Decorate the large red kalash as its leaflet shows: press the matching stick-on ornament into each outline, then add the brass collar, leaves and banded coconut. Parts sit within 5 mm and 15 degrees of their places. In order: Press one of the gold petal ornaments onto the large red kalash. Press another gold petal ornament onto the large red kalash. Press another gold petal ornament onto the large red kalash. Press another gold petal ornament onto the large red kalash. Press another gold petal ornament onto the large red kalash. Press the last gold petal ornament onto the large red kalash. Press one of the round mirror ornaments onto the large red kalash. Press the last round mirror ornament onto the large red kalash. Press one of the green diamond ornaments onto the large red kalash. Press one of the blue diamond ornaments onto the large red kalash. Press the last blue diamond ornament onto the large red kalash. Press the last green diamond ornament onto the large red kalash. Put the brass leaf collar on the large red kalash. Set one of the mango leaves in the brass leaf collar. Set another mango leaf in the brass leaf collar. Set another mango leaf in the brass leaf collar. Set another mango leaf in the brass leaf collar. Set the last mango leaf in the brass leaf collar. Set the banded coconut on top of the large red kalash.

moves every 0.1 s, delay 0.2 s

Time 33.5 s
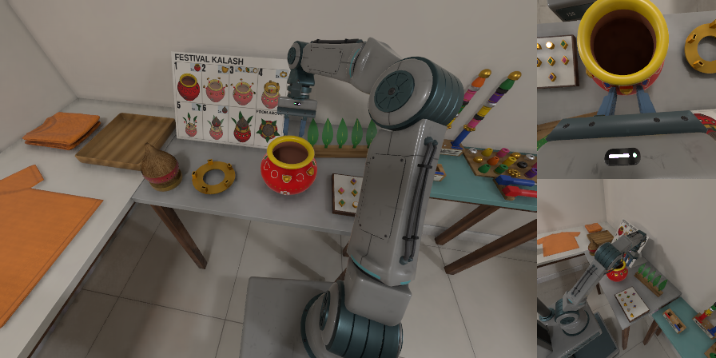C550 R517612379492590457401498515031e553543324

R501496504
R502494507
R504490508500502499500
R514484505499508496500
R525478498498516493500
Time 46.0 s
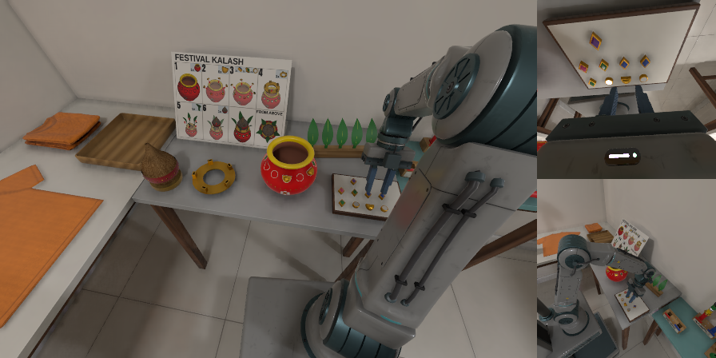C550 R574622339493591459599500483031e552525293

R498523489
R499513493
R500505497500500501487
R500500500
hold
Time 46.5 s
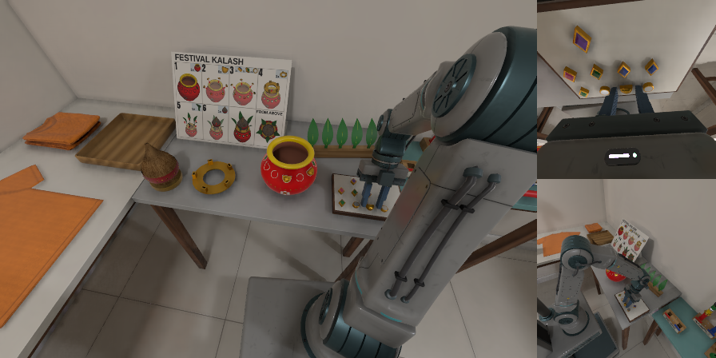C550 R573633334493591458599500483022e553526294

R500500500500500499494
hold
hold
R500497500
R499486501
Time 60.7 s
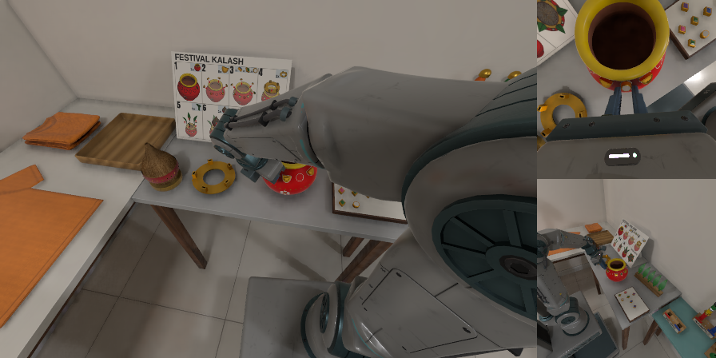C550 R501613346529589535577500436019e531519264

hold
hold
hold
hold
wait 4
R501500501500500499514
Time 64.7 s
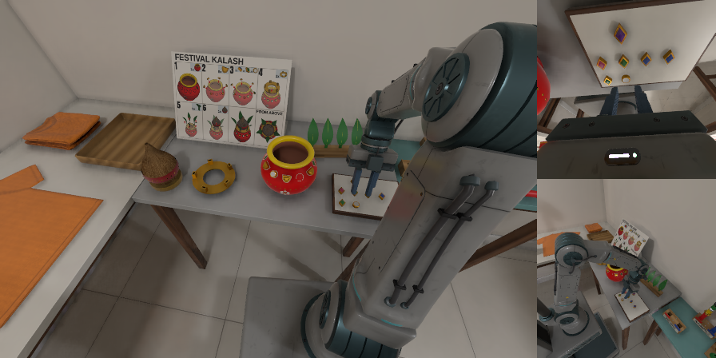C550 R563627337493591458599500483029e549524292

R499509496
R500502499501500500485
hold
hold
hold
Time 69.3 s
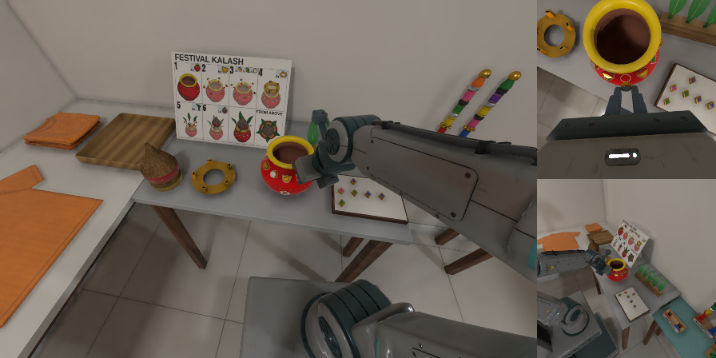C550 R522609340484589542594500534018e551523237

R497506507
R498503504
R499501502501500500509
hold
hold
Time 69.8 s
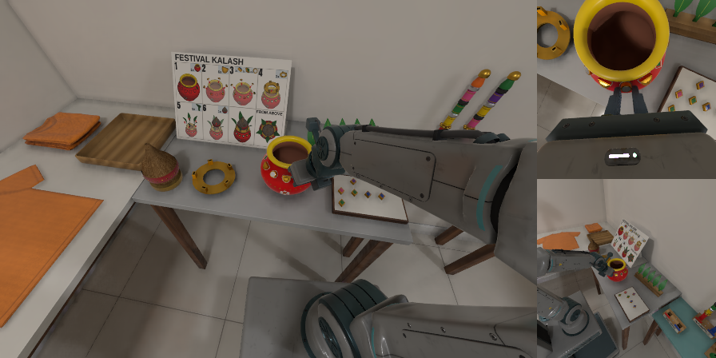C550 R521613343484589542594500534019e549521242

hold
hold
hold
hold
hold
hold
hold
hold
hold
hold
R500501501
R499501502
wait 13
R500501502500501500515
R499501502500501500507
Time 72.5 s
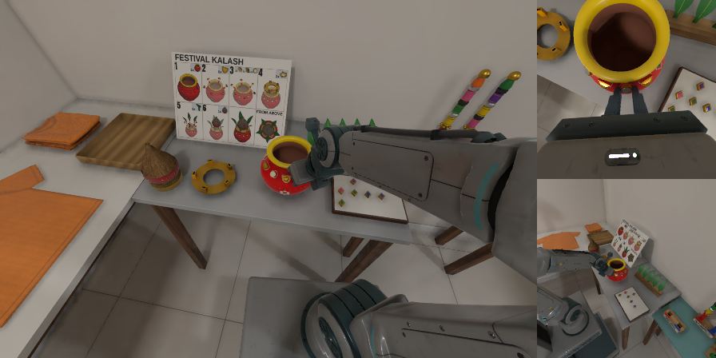C550 R521614343484589543594500534019e549521242

R499502502500500500497
R500501501500500500497
R501500499
R502498497
R503495494
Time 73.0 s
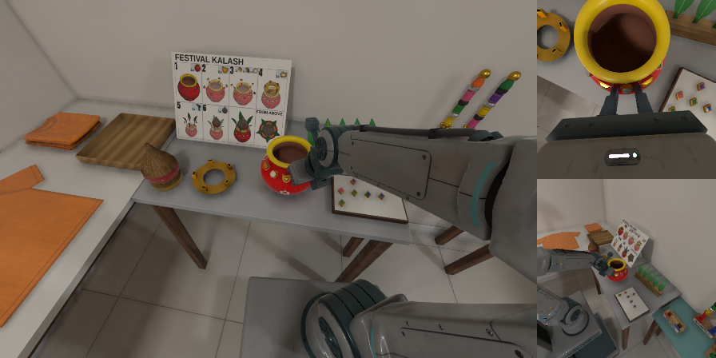C550 R521614343484589543594500534026e549521242

R505491491499500500500
R514487491495502501500
R527485494488505501500
R543492503477511501500
R553502512468515501503
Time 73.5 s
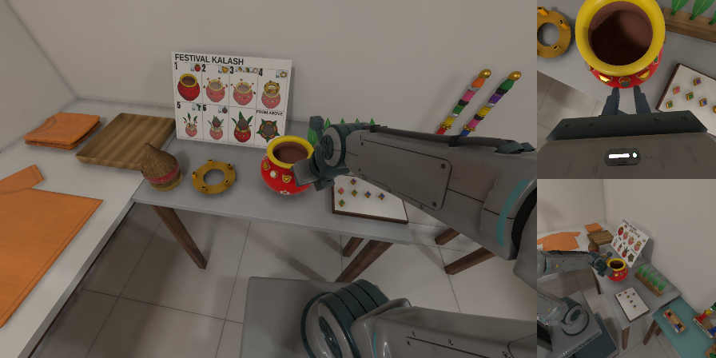C550 R525609340484591539595502532025e551523238

R558511518463518499500
R559516519462519497500
R557521519463519494500
R552525518465517493500
R539526512474512494500
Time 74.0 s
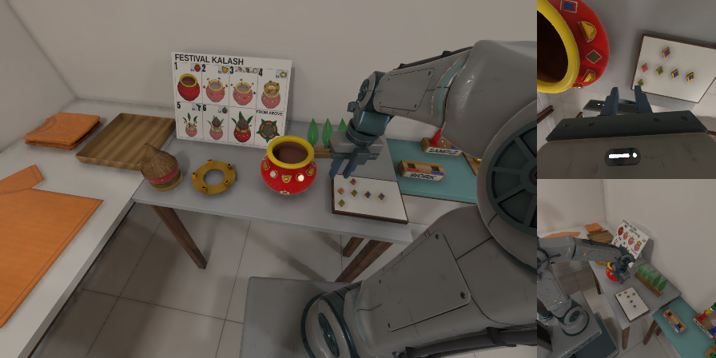C550 R551612346489599488599511500028e539521280

R524524506485507496500
R511514501494503497500
hold
hold
R500500500
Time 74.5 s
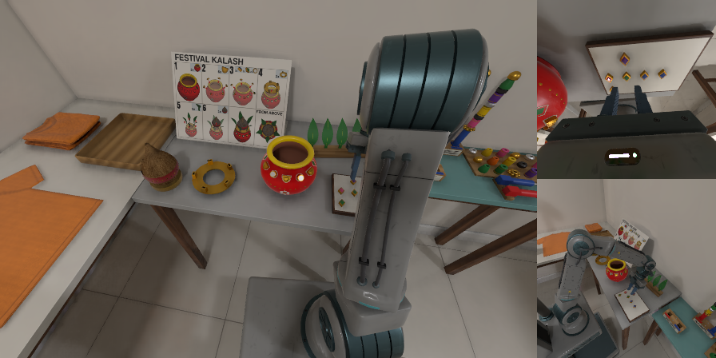C550 R566622350492590458599500483028e536529305

hold
R499507497
R498518492e496502503
R497526489
R498526488
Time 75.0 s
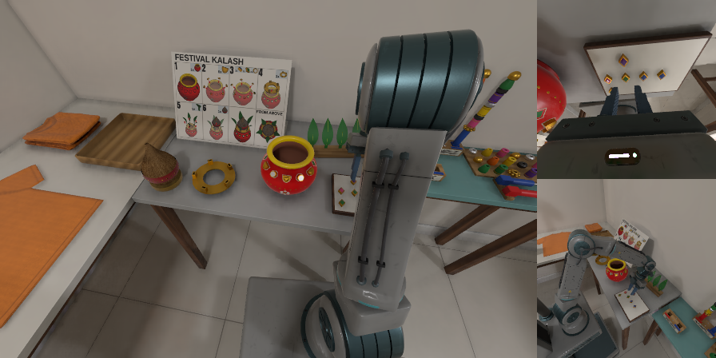C550 R565624350493591458599500483028e536529305

R499518491
R499509495
R499502499501500501486
hold
hold
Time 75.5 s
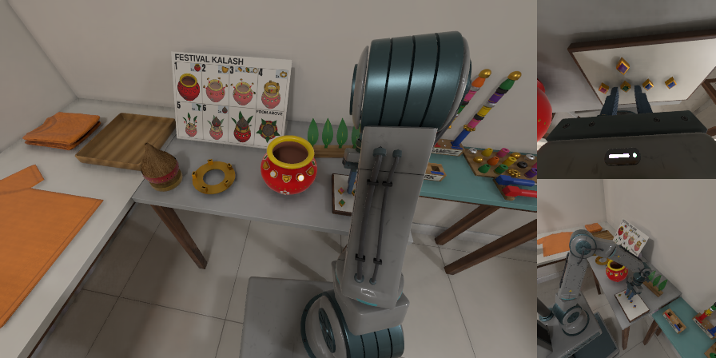C550 R565633346493591458599500483028e535530306

hold
R500500500500500500494
hold
R500494500500499500500
R499482501501497502500
R495473503505490508500
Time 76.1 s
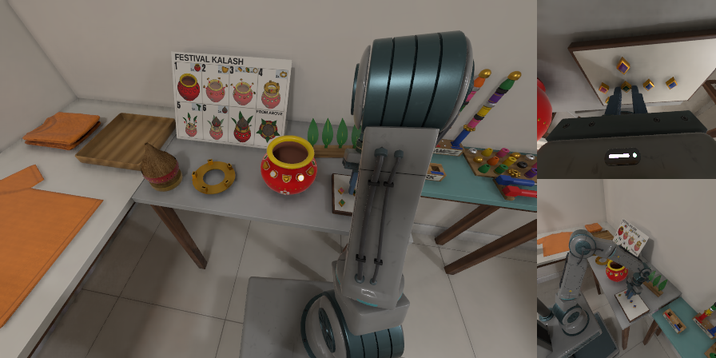C550 R565633346492591459599501483018e536530306

R490470505511478516500
R486471507516469521500
R483472508520465522500
R482474509521464520500
R481475510522464519500
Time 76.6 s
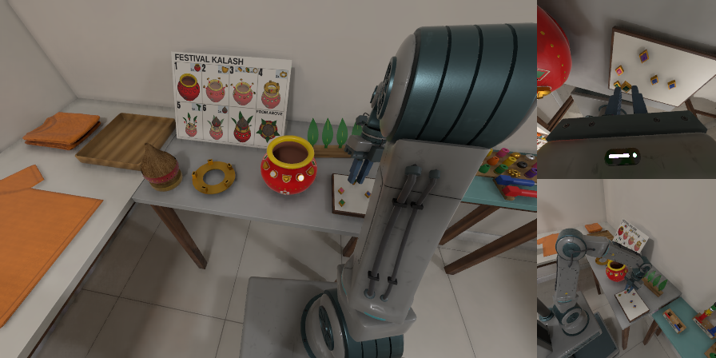C550 R559618348481594473593526525018e540524292

R479475510524464517500
R478475510525464516500
R477476510526464513500
R477479511527465511500
R477484510525471509500
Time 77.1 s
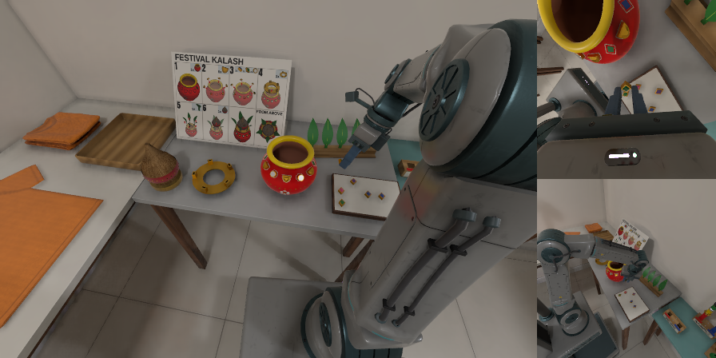C550 R549606353464593495550523584018e541520279

R479491508519479506500
R484498507511487503500
hold
hold
hold
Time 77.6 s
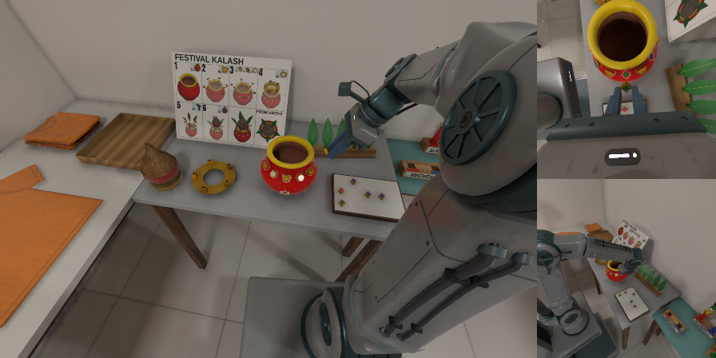C550 R540601357456589508517500598018e541520274

R496509500500500500509
R492519501
R489525502501500500500
R490524502
R490518501
R491511501
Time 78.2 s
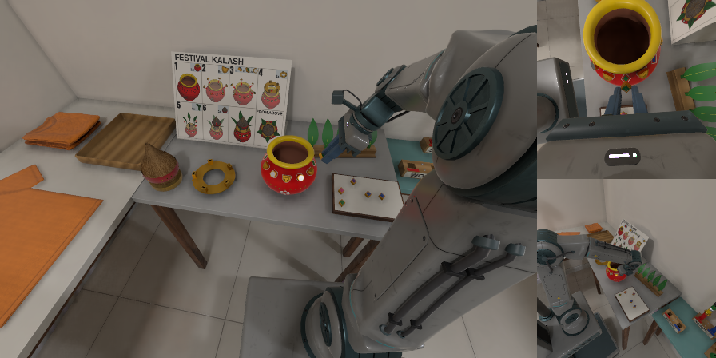C550 R537609358455589508517499599018e541520277

R494505501
R497503501
hold
hold
hold
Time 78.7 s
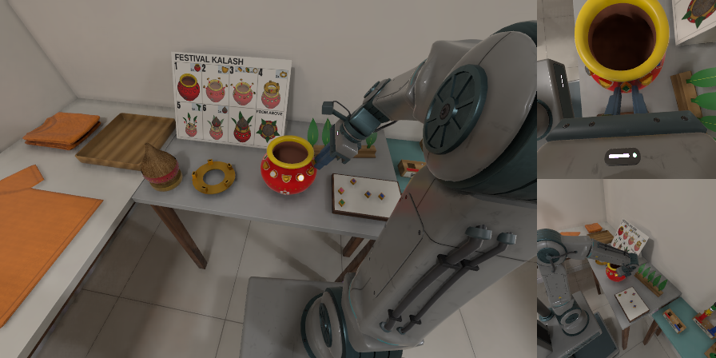C550 R534613358455589509517499598018e540520278

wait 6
R498501501500500500514
R498502501500500500507
R498501500500500500497
R500500500
R501499500500500500497
R504497500
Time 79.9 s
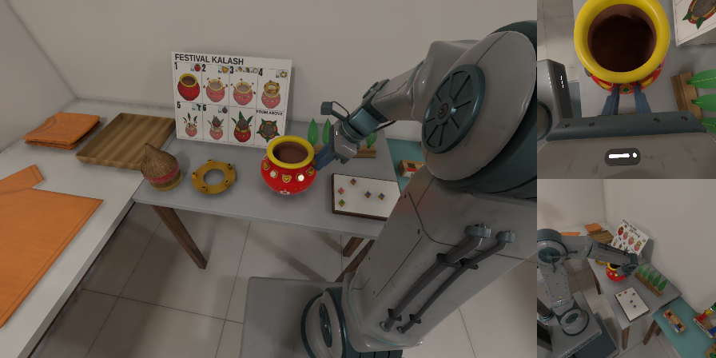C550 R533613358455589508517499599029e540520278

R508494499
R513491498498502500500
R523487496492509498500
R533486494485518496500
R542491493477528492500
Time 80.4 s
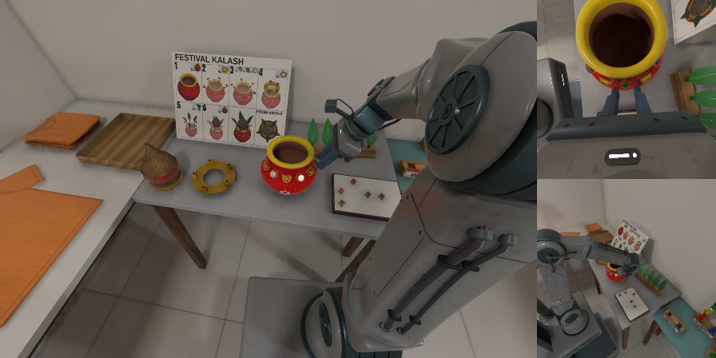C550 R537611358456589508519501598026e541520277

R546498492472535489503
R548505492470539486500
R549509490471540484500e499508533
R548513490473541481500
R546515491474541479500
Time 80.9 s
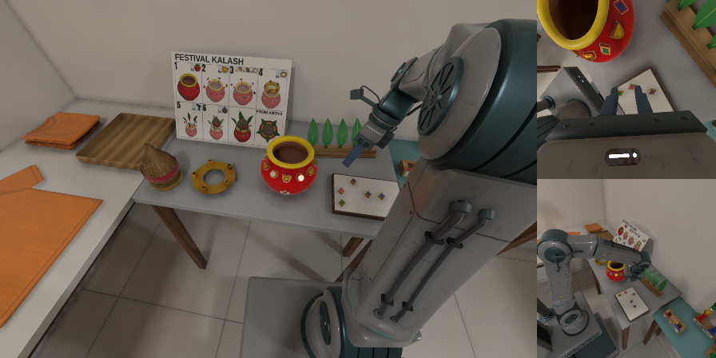C550 R559608354470595488569530566029e542522288

R545518490476540477500
R542521490479537476500
R532523491485528480500
R521522492491519486500
R511515495496509493500
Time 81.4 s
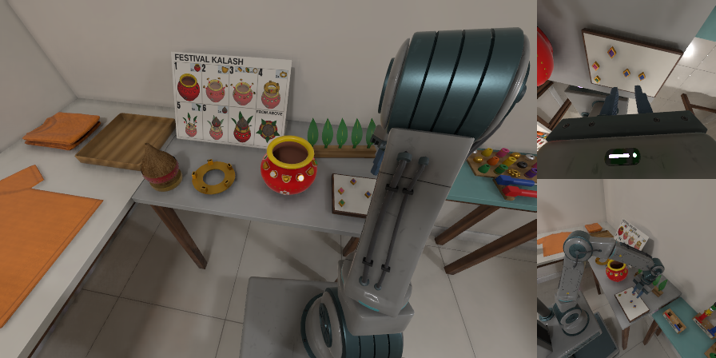C550 R579616349487593465599514501029e542528303

R504506498
hold
hold
R500500500500500500500
hold
R499506497
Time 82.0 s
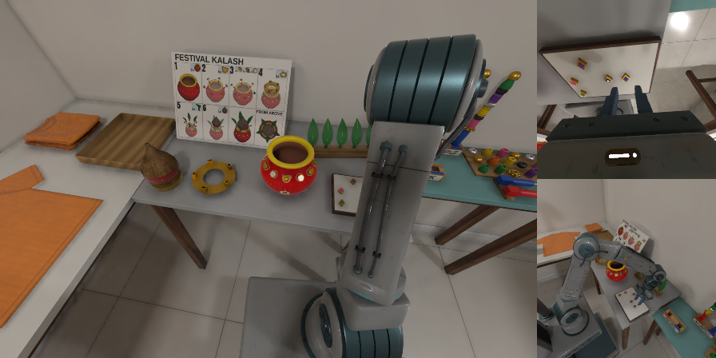C550 R585622347493591459599500483029e541531309

R498518492499500500500
R497526488
R498526488
R498518491
R499509496
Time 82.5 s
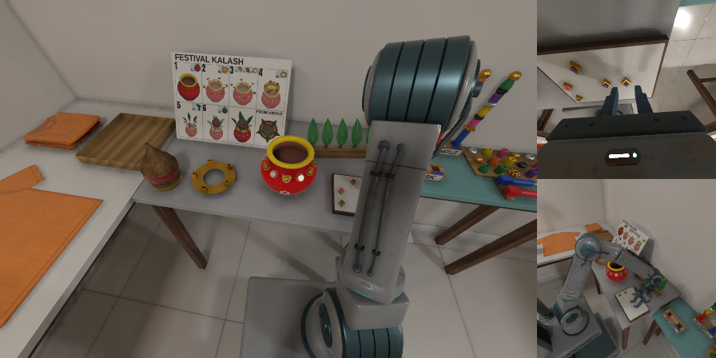C550 R585630344492590458599500483029e541532310

R500502499500500499485
hold
hold
hold
hold
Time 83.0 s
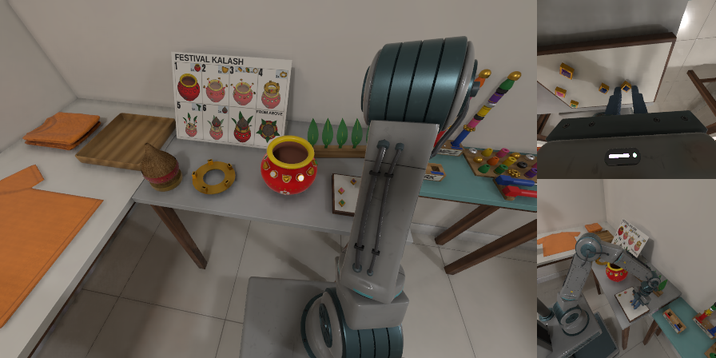C550 R584633342493591458599499483018e541532311

R500500500500500500494
R499493501500499501500
R497481502501497502500
R491471507502489506500
R483468514503477513500
R476471520504467519500e499496492
R473475521505462522500
R472478521506460522500
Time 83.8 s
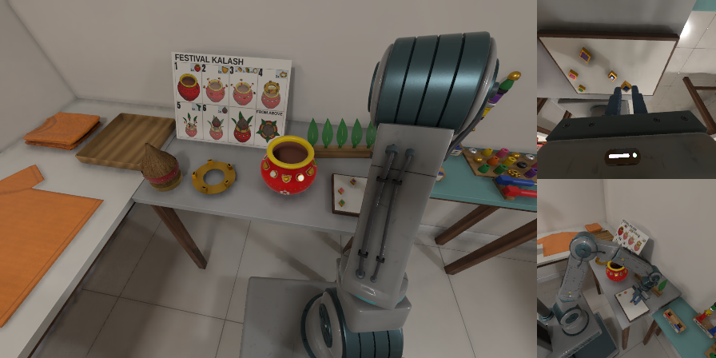C550 R580622346491591459599512505018e541529305

R472480522507460522500
R472482523508460522500
R471483523508460522500
R471484523509460522500
R471485522510460521500
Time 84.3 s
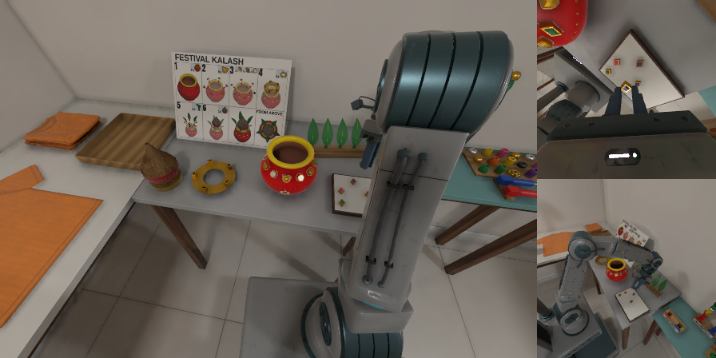C550 R567612356485591461568538563018e542529304

R470486523510460521500
R469486523511460521500
R469487524511461521500
R469488523512461521500
R469490523512461520500e498507512
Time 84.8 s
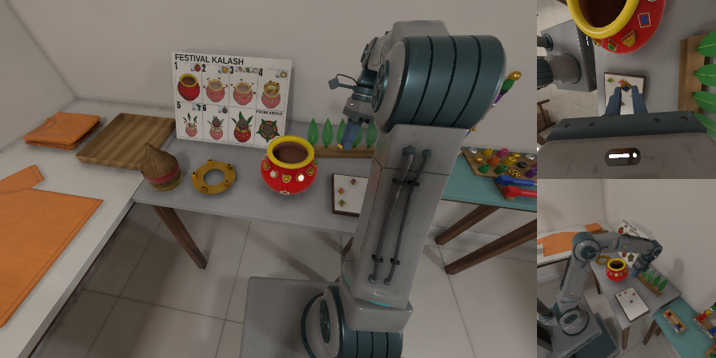C550 R550604369478590464488534593018e543531308

R467492523513461519500
R468497520511468516500
R472503516508478512500
R481506510505489507500
R490504504
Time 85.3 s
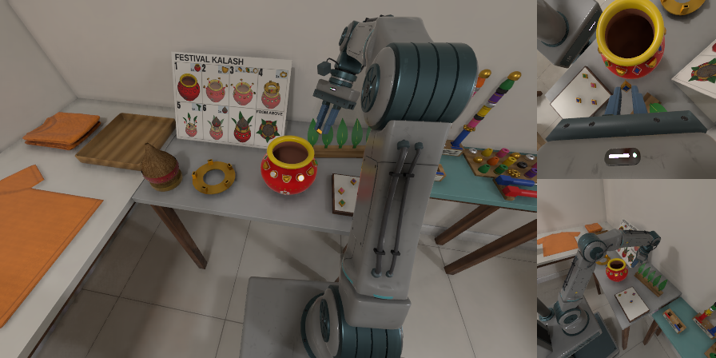C550 R534600380472590465428504569018e542535314

hold
R500500500
hold
R500502500500500500509
R498509497
R496518494500500499500
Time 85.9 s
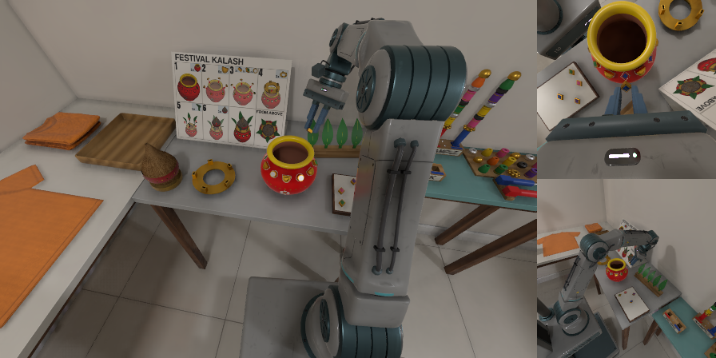C550 R530601381471589466424499565018e542535315

R495523492
R494524492
R494518492
R494511493
R496505495
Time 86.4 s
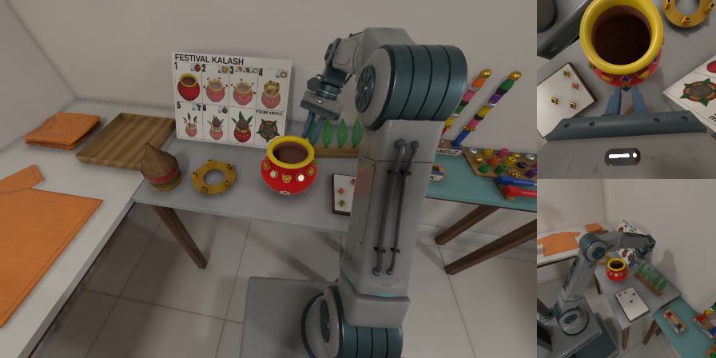C550 R528611378471590466424500565018e541534314

R498503497
hold
hold
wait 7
R499502498499500500515
R499502498499500500508
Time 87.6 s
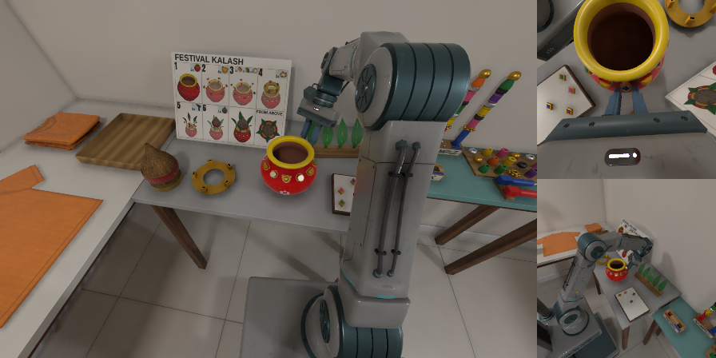C550 R527613377471590467424500565018e541534313

hold
hold
R501498501
R502497503
R505494506
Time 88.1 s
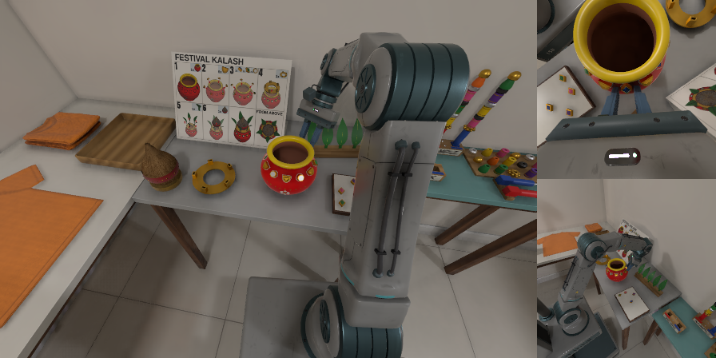C550 R527613376471590466424500565026e541534313

R508491507500501499500
R516487504497509495500
R524485500493518491500
R530488493490529486500
R531494488488537482500
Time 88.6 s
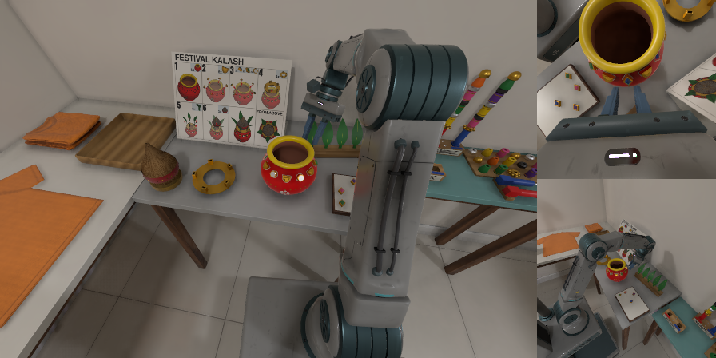C550 R531609378472590466429505570026e541534314

R530499483487541479500
R529502482487542479500e494496493
R529504481488542479500
R528505481489541478500
R528506481489541478500
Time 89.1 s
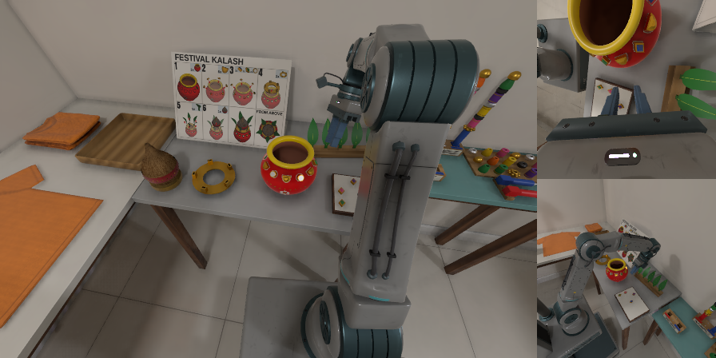C550 R548607371478591464501537593026e540532310

R527508481489542478500
R527509480490542478500
R527509480491542477500
R526510480492542477500
R525512480493542477500
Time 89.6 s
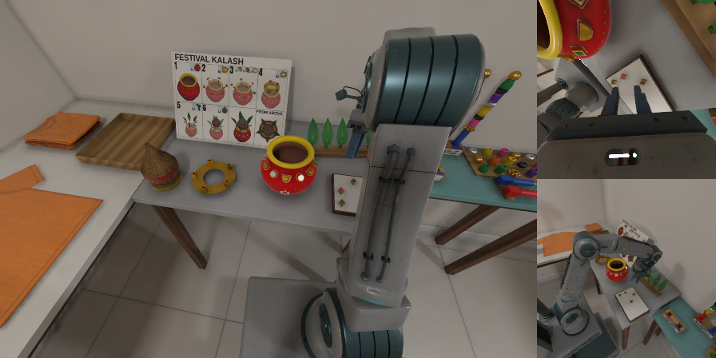C550 R560611362485591461569538562026e540530308

R524514479493541477500
R522515480494539478500e493501502
R519518483496530483500
R514518486497520488500
R508512491499510494500
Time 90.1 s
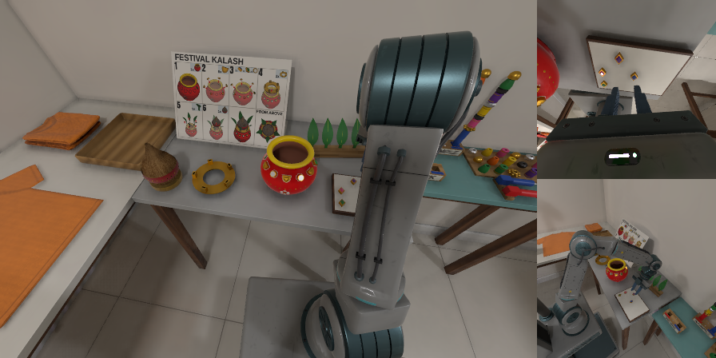C550 R573618352491591459600508496026e538530306

hold
R500501500
hold
R500500500
R500506497
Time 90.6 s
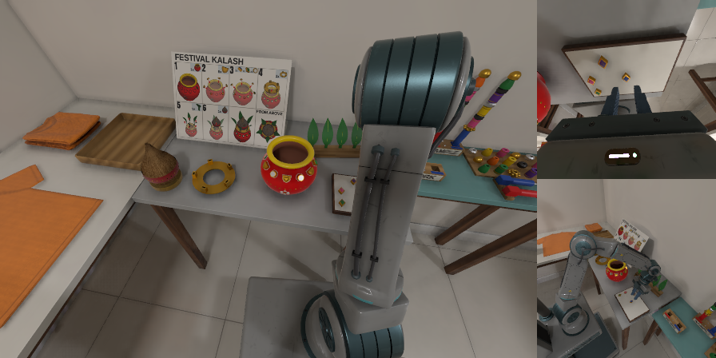C550 R575622349493591459599500483026e537530307

R499518491
R498527488
R497526488
R498518491
R499509495
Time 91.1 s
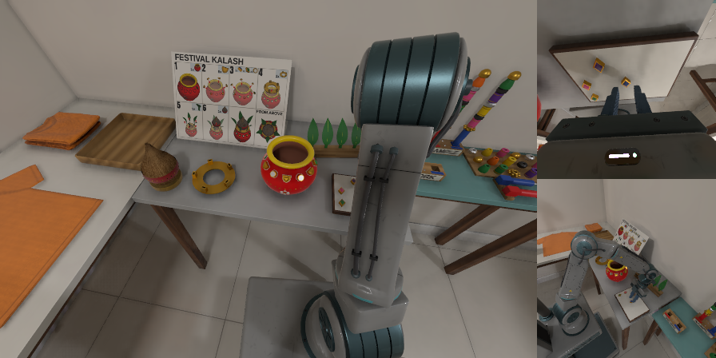C550 R575631345493591459599500483026e537531308

R500502499500500500488
hold
hold
R500500500500500500494
hold
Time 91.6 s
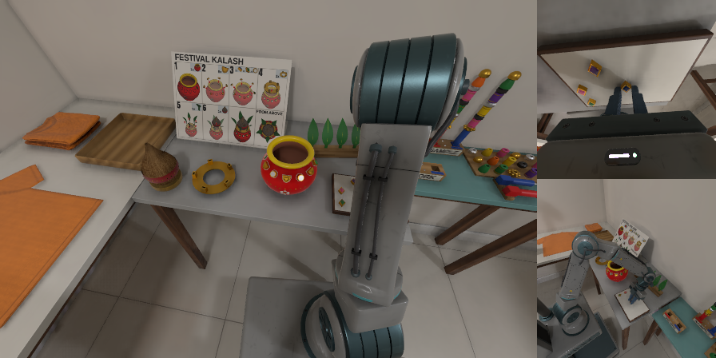C550 R574633344493591459599500483018e537531309

hold
R499493501
R498480502500502499500
R493465505500509495500
R485455510499521488500
R476454515497532482500
R470458519497539479500
R466464522498541477500
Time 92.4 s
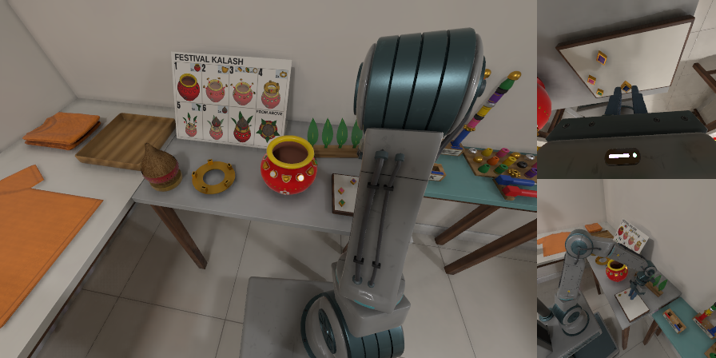C550 R570618347495591459593490464018e534527301

R463468524499542476500e475504502
R460473525499542476500
R458477526500543476500
R457481527501543476500
R456484527502542477500
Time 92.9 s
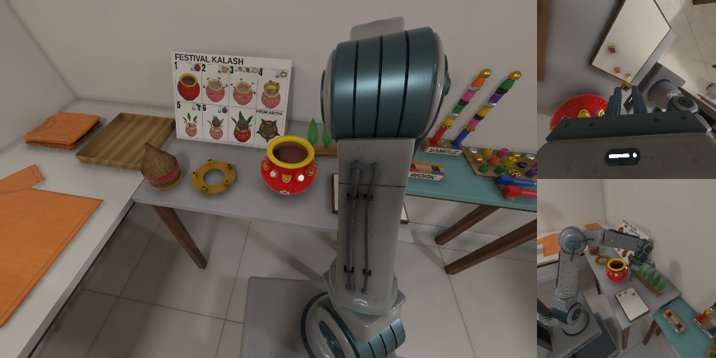C550 R552601358502591458537461416018e522529302

R456488527503542477500
R455490528503542476500
R455494528504542476500
R454499528504542476500e464533524
R454504527505541477500
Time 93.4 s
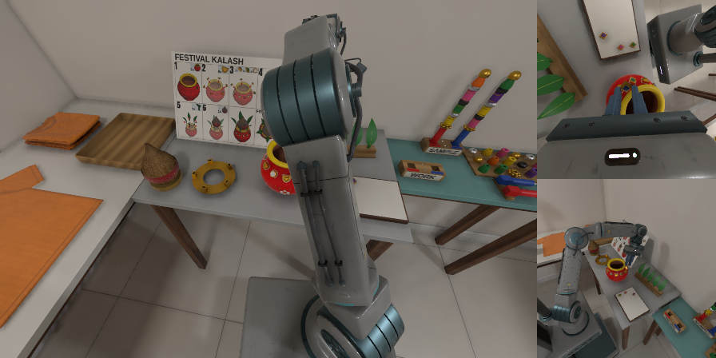C550 R530594372509591458455466417018e506540312

R453510528505539478500
R459515523505531482500
R470519516503520489500
R483516508502510495500
R494509503
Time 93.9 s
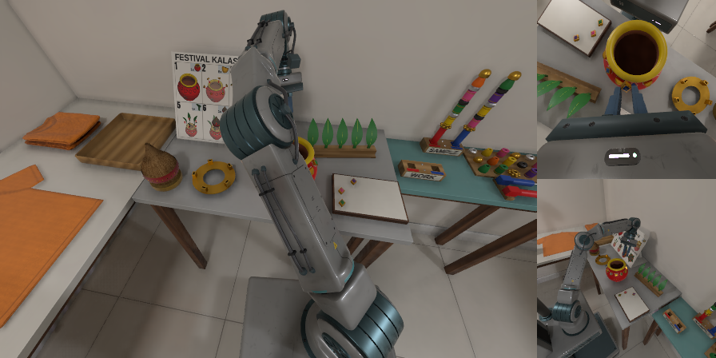C550 R508598384516590458408498461018e493557323

hold
R500500500
hold
R501502499500500500509
R502509496
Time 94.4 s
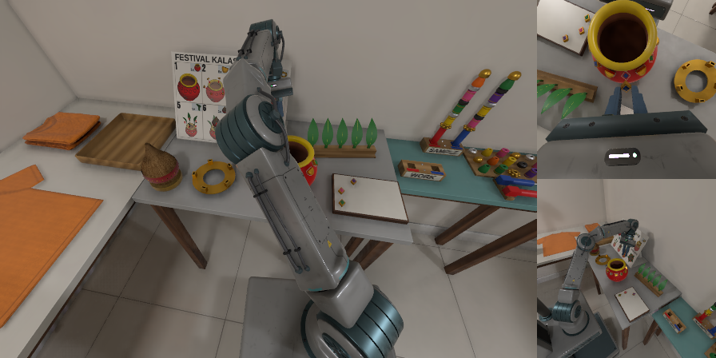C550 R505601386515590459406500466018e492558323

R503517493
R503523491
R504523490
R504518491
R503511492
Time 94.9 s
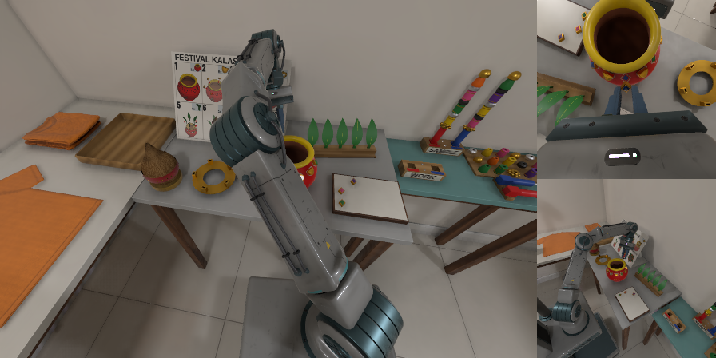C550 R506609383515590458406500466018e489557320

R502505494
R501503496
hold
hold
R501501499
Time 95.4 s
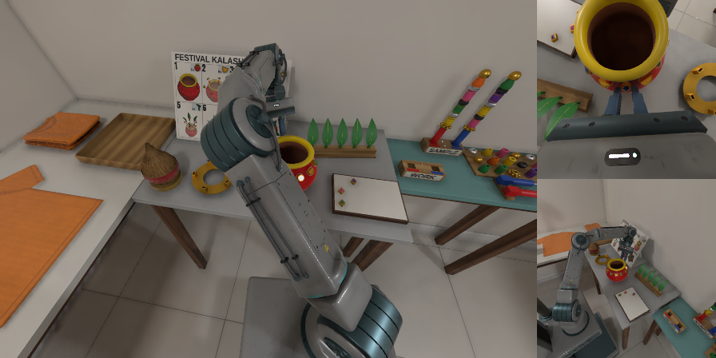C550 R507613380515590459406500466018e487556318

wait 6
R501501499500500500514
R501502498500500500508
R501501499500500500497
hold
R500498501499500500497
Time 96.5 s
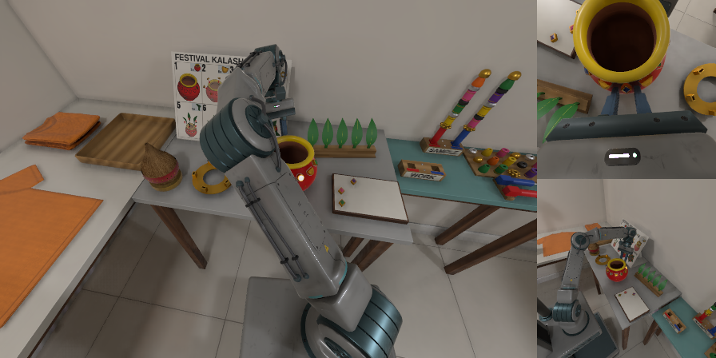C550 R507613380515590459406500466029e487556317

R498496503
R497494507
R497489510500498501500
R501477511499492505500
R507465508498484510500
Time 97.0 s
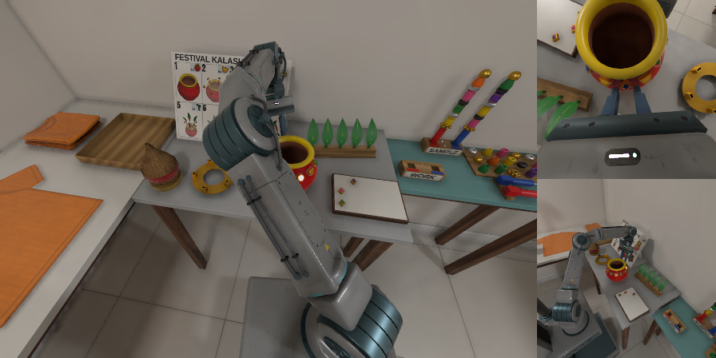C550 R506611382515590458406500465026e488557320

R518461498496473516500
R527467486495463521503e525472488
R534476476495458524500e526465479
R537485471495457525500e528464473
R538494469496456525500
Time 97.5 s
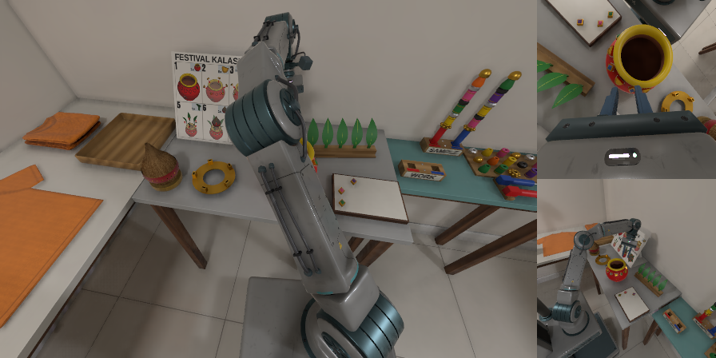C550 R516595379510591459438473426029e500546317

R538501468497456525500
R536507467497456525500
R536512467498456524500
R534517468499456524500
R532520468500456525500
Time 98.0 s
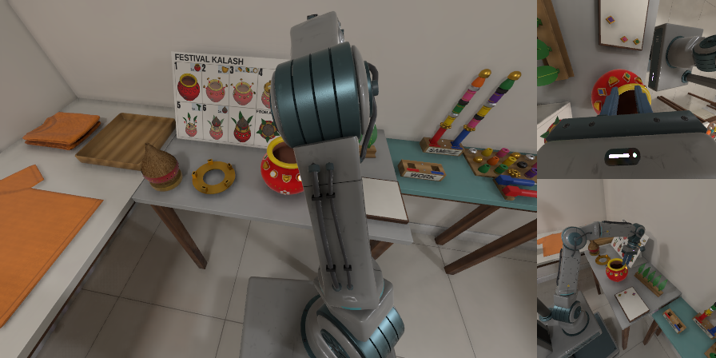C550 R533595365503591459512458410029e513533305

R530524469500456525500
R528528470501456524500
R525534472502456524500
R522538474502459523500
R515536479502471516500
